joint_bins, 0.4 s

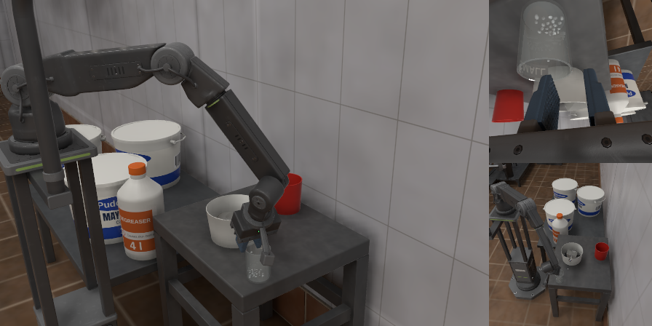R joints 43 78 68 30 56 -145, 355 -286 282, 9 49 -87, -99 17 0, 30. Camera -198 -1107 872, 52 77 -37, 83 -56 -3

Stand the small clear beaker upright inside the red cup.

126 143 116 130 125 127 81
